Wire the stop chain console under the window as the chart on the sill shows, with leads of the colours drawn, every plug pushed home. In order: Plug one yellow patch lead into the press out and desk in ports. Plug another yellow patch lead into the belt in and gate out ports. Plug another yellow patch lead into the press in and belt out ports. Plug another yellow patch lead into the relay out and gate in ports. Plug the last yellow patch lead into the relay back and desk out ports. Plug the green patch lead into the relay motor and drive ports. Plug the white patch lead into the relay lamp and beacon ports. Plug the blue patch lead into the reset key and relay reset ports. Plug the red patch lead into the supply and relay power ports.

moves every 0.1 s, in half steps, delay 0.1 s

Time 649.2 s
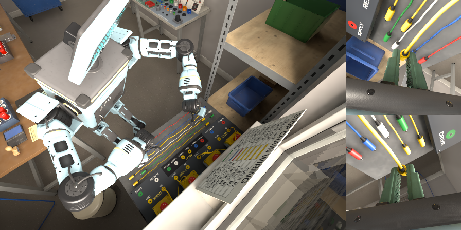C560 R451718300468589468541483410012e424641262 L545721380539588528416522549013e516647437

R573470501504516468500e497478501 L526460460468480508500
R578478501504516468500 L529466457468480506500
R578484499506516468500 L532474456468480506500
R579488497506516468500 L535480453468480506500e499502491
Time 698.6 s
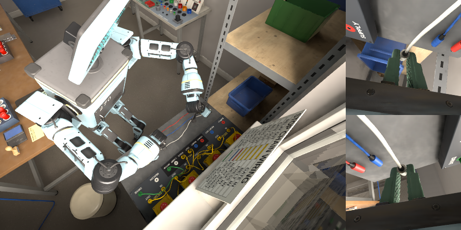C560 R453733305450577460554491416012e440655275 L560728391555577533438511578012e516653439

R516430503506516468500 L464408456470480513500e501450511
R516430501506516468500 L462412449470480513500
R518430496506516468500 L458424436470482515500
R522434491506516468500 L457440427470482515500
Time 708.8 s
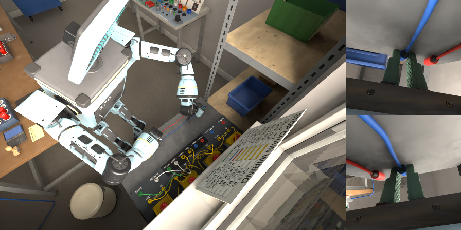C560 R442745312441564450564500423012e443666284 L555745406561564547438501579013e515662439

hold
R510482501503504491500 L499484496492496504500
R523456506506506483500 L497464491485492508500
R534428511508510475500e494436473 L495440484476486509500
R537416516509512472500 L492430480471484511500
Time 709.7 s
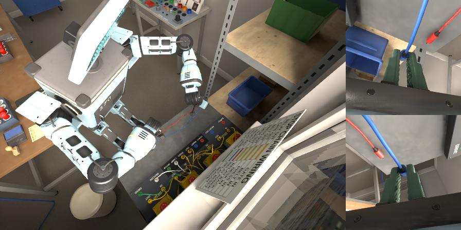C560 R454719316459584464553490416012e440648275 L553724400545583534425514565013e516650451

R563424515510512470500 L497428470469484511500
R573434514510512470500 L502430463469482511500
R585450511510514470500e499464504 L506440456470482513500
R594462510510514470500 L515446448470482513500
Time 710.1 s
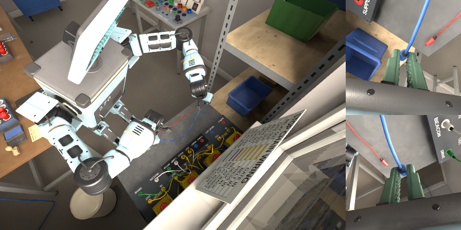C560 R468704319477594473542485411012e437638273 L552708393534592518416521551013e515644456

R599476508510512470500 L520458439469484511500
R599486506510510470500 L524466434469484511500
R602492504509512467500 L527476431469484511500
R602492504509512467500 L532484429469484511500e504506461
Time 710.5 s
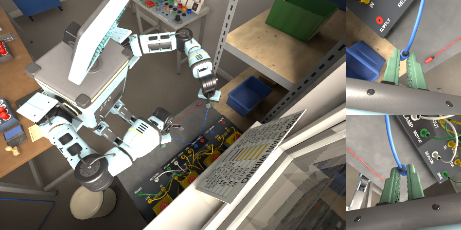C560 R489699321496598482530484406012e439635275 L557699380524597500409522535013e516643452

R603492507511512468500e515504518 L532490429469482511500e503506459
R601494506510512470500e516504520 L532490429469482511500
R602492504509512467500e516508520 L533492427469484511500
R602496504509510467500e518516521 L530502428469484511500
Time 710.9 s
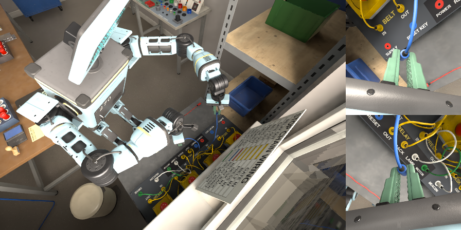C560 R511697322517598488517485403012e442636279 L564697364517597481404520518013e516644443

R603500507511510468500e523520527 L527516433469482511500
R600510510511512468500e522526528 L523534444470482509500
R585534511511512468500 L509556467470484509500
R566562516509512467500 L496572492469484511500
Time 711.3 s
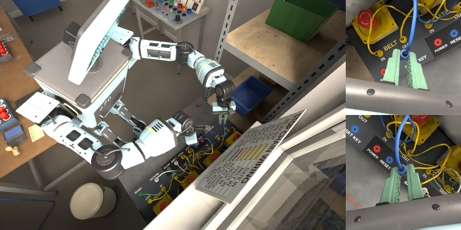C560 R533697324538592493506490401012e446640284 L569702351513591461401514501013e516650434

R534584520508512469500 L488578511468484513500
R504594525510510470500 L484576516469484511500
R485600527509510472500e486566485 L481576519472484509500
R478596528508508475500e487566494 L479572520476486509500
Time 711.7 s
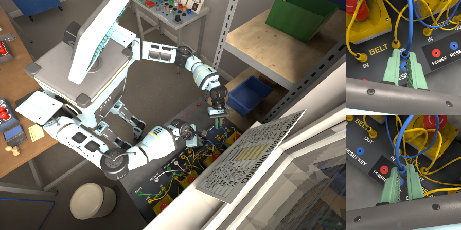C560 R539715327557582495495497400012e447652285 L566718353511581443401505487013e515664444

R479582527505504485500e491558503 L481562519485494506500
R482562522e497542509 L487548515
R490536511 L493528508500500500500
R497514503
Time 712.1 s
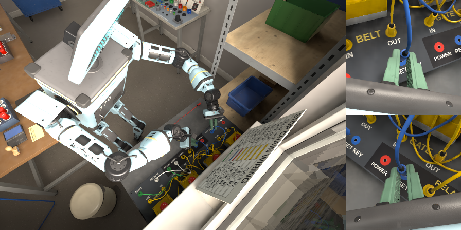C560 R535731333564576495492500400012e445664285 L563730357511576436402500482013e512673451

hold
L498500499
hold
R500506500 L500506500
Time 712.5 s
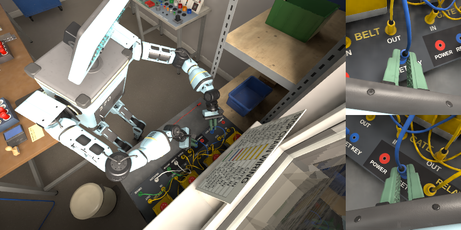C560 R535732333564576495492500400012e445665286 L563731357511577437402500482013e512673452

R500510500 L500512500
R500514500 L501516498
R500514500 L501516498
R500518500 L500518500
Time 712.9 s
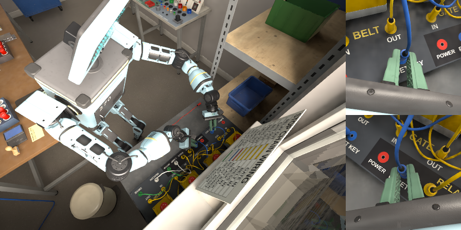C560 R535734333564576495492500400012e445666286 L563733356511577437402500482013e511674451

R500520500 L499520502
R498526499 L499524502
R498530499 L499530502e497506495
R498528499 L499528502
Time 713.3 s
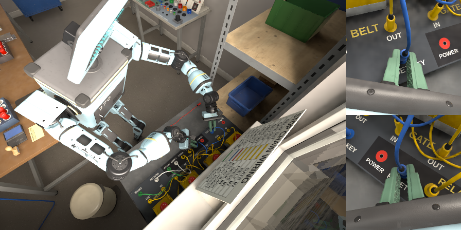C560 R535736333566575495492500400012e445668287 L563735356512576436402500482013e511676451

R498518499
R498508499 L500508500
R498500499 L500498500
R498496499 L500496500
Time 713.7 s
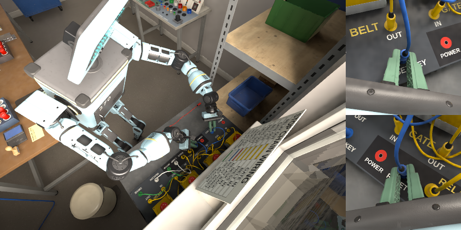C560 R535737333565575495492500400012e445669287 L563736356512576436402500482013e511676450

hold
hold
hold
R500500500
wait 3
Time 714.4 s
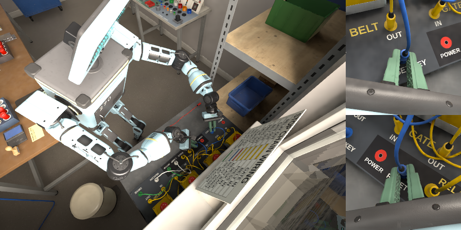C560 R535737333564576495492500400012e445669287 L563736356511577437402500482013e511676450

R498500499500500500514 L500496500498500499515
R498500499500500500512 L500496500498500499512
hold
hold
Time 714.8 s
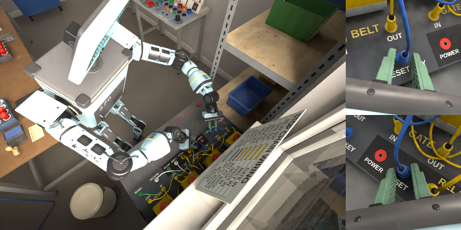C560 R535737332564576495492500400024e445669287 L563735356512576436402500482024e511675450

R500498500
R489482501499500504500 L497492508504502499500
R477462501497498508500 L496478518509504497500
R466446501494494517500 L496464524517508493500
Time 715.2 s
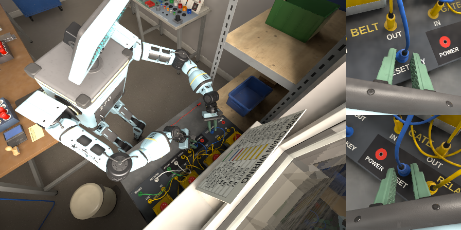C560 R533734333563577495493499400024e445668286 L563734357512577438401501483025e511675451

R460444501491490527500 L495462528526514492500
R451444501490486530500e506434489 L494458530531518489500
R443452500489486532496 L494462532533518490496
R435464497489488534500 L491464535533516490500
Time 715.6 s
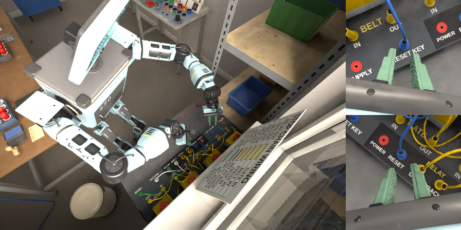C560 R524722333548587494501493400024e445656283 L562726363512587452401511495025e513667453

R430476496489488534500 L487466538531516489500
R424488494489488532500 L486476542533518490500
R422498493489488532500 L484482543533518490500
R423504491489488534500e497482497 L479488544531516489500e504468508
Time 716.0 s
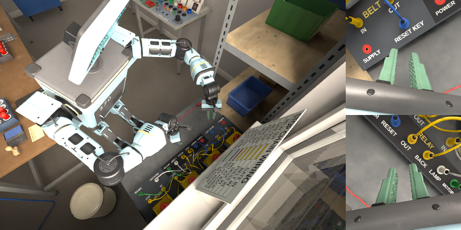C560 R508718332527596490513486402020e444648281 L559720372514595473402518510021e515659454

R425504492489488534500e500482500 L478494547532516487500
R425504492489488532500 L476500547534516488500
R423506491489486532500 L477504545533516490500
R423504491489488532500 L477504543531518489500
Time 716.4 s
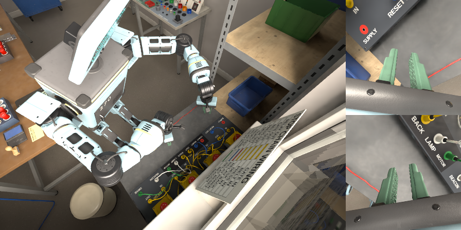C560 R492719330505599484526483405020e444645280 L554719382521598494406522527021e515653456

R423504491489488534500 L477504545533518490500
R425504492489488534500 L477506545533516490500
R424504494489488532500e504498506 L475508544531516489500
R425504492489488532500e504498506 L475512544531516489500
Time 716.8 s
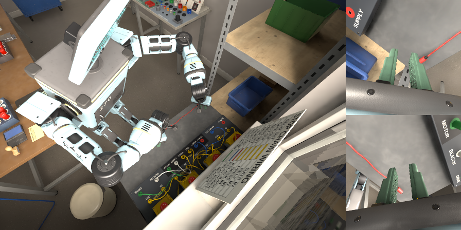C560 R475720329484596476539484409020e444646280 L549720391530595513413521544021e515651457

R425504492489488532500 L477516543533516490500
R426512494489488532500 L479522537533518490500
R429520493489488532500 L482528534531518489500e502504482
R432530494489486532500 L485536533532516487500e503508473
